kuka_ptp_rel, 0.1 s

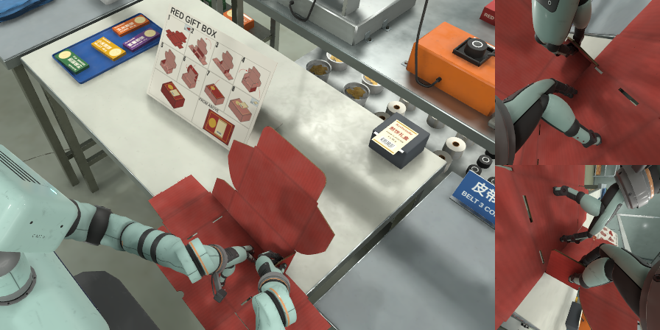R joints 18 34 -26 118 54 -58 -44, 479 -120 867, 73 -1 -69, 6 100 5, 0, tips 11 35 104, 16 44 105, 4 45 105. L joints 37 7 -56 102 33 -118 103, 410 -40 813, 2 3 -100, -100 2 -2, 81, tips 14 8 103, 18 -89 104, 3 -91 105. Torso joints 255. Base. Camera 87 -444 1870, 42 46 -78, 73 -68 -1

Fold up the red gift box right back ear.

R: PTP_REL {A1 -2.29, A2 -0.87, A3 0.03, A4 0.89, A5 -3.17, A6 2.56, A7 -2.50}
L: GRIP(80.4)
